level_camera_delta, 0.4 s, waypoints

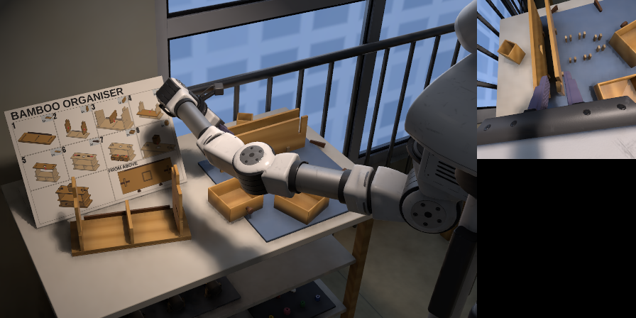R -4 939 1454, 60 71 37, 52 0 -85, 26. Base. Camera 1081, 2 58 82, 100 -3 0

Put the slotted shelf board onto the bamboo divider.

R545550526500503499500 B500500500
